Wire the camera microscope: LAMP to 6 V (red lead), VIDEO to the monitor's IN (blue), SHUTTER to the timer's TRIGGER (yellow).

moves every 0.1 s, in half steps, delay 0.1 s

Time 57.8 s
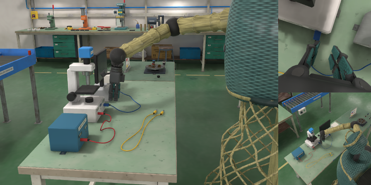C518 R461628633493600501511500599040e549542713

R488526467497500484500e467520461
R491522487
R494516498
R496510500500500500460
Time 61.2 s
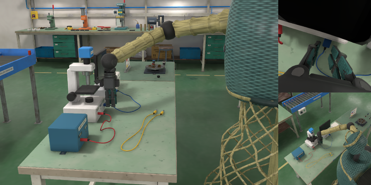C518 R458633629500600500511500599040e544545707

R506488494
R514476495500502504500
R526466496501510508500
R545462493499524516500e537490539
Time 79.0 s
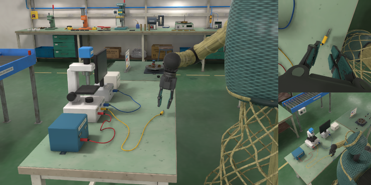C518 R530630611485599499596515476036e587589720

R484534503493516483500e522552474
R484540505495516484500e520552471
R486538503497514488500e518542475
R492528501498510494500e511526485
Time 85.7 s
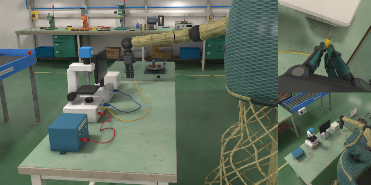C518 R480628755506600500512500599011e596554739

R495516492e496516494
R497514492e496514496
R497512492
R492506495
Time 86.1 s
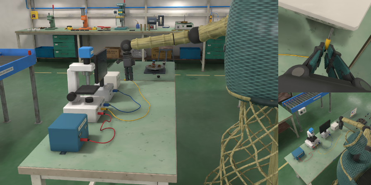C518 R479632754506600500512500599011e594557738

R488504497
R486500499
R488498499
R490500501
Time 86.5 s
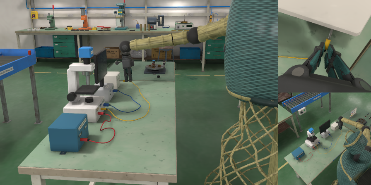C518 R477633753505600500512500599011e591557737

hold
R502500500500500500500
hold
R500500498
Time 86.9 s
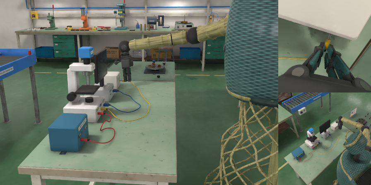C518 R476633753505600500511500599011e591557737

R490500499
R482500501
R478500500
R472498502
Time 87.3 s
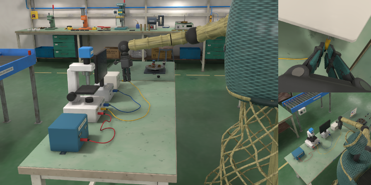C518 R475634754506600499511500599011e588557735

R470500504e475506486
R468498504502500506500e481508489
R460500503
R454500503503502510500
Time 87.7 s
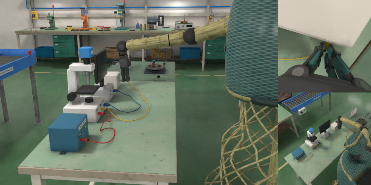C518 R473634754508600499511500599011e585558734

R454498503
hold
hold
hold
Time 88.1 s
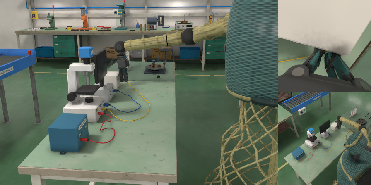C518 R469634754507600499511500599011e582558732

R488496499501500508500
R498496500500500504510
R500496500
R502498498
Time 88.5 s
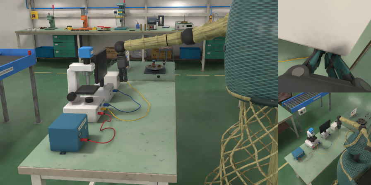C518 R468634754507600499511500599022e582558732

R506496500
R508498503502502502500
R520502500502500506500
R531504494501498510500e556504524
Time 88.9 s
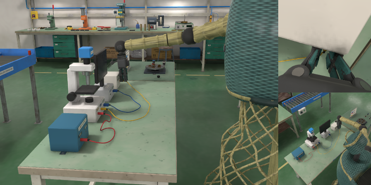C518 R470634754505600500512500599021e586557735

R532502496e551504520
R521502494500500504500
R506500494
hold
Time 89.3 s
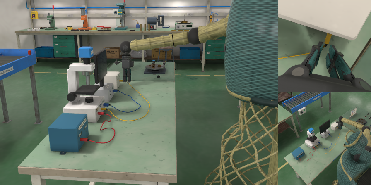C518 R476634754500600500511500599021e593558737

hold
R502498498500500500479
hold
hold
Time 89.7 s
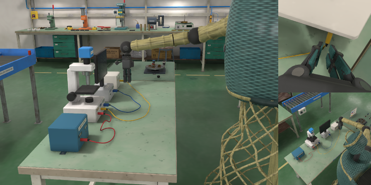C518 R476635754500600500511500599018e594558738

hold
hold
hold
hold
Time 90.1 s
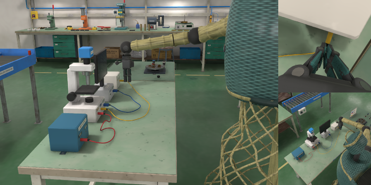C518 R476635754500600500511500599005e594558738

hold
R492498499500498502500
R484498501500498504500
R476498502
R470498502502500504500
R470498504
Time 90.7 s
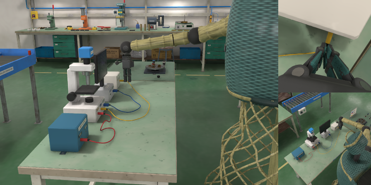C518 R476635754501600499511501599005e592558737

R470498502
R470498502
hold
R472498500
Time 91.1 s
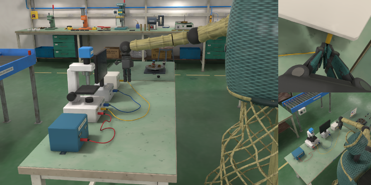C518 R476635754502600500511500599004e591558737

R486498499502500506500
R498498498e518500507
R500498496500500504500e516506503
R500498498
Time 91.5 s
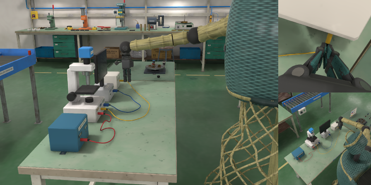C518 R476635754501600500511500599005e593558737

hold
R500498498
R500498498500500502530
R500498500
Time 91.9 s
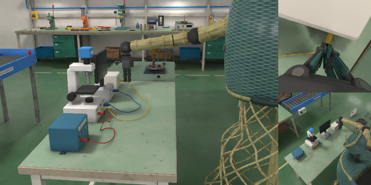C518 R476635754501600500511500599005e593558737

R500496500
R502492498
R506486496502498500500
R515472493504498504500
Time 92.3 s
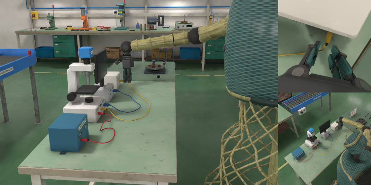C518 R476634754500600500511500599036e595557738

R525456490507500509500
R543436485515500515500e584470532
R558424480520500524500
R572418473522500526500
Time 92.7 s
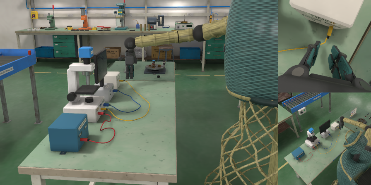C518 R482625752493600507511494599036e605553743

R579416468520500524500
R575426468518500521500
R562440473515500517500e587464511
R542458481509500511500
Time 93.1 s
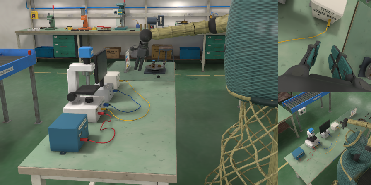C518 R500606745474593524514479597036e635539750

R525476490506500506500
R508490495
hold
hold
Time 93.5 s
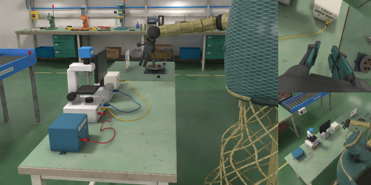C518 R504602743469591528515476596036e640537750

hold
hold
hold
hold
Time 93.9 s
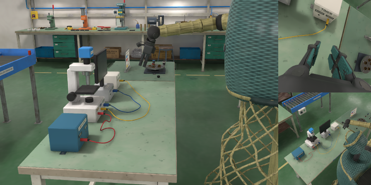C518 R504602743470591528515476596036e639537750

hold
hold
hold
hold
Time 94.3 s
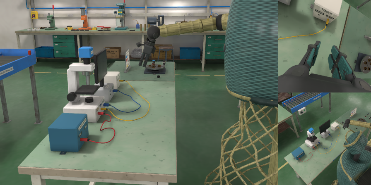C518 R504602743470591528515476596036e639537750

done
